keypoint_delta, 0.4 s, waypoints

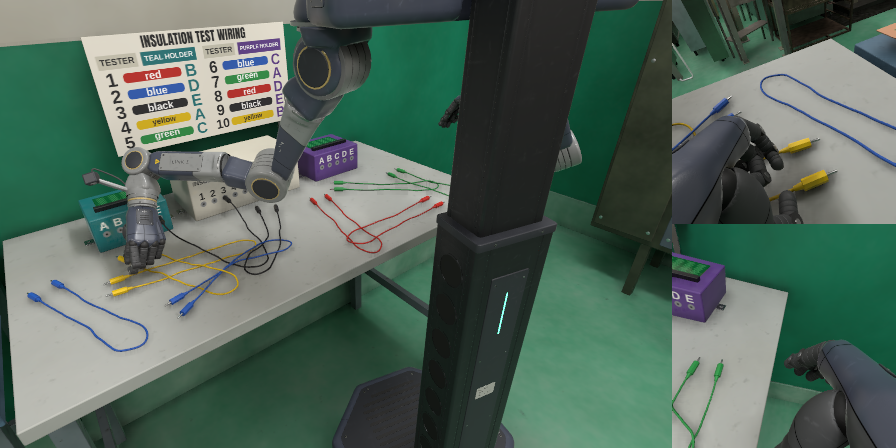R 362 378 1247, -36 91 -18, -46 0 89, 96, tips 15 -12 123, 21 106 124, 4 106 125, -13 107 122, -28 104 102. L -468 509 714, -34 91 -22, -56 0 83, 12, tips 17 -28 107, 17 -66 108, 7 -43 74, -10 -40 66, -22 -39 60. Base. Camera 532, -2 50 87, 100 3 0

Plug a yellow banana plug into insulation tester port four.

R501500500499500500499500500 L479520486502500495497500503t499500499i500500500m500500500r500500500l500500500 B500500500
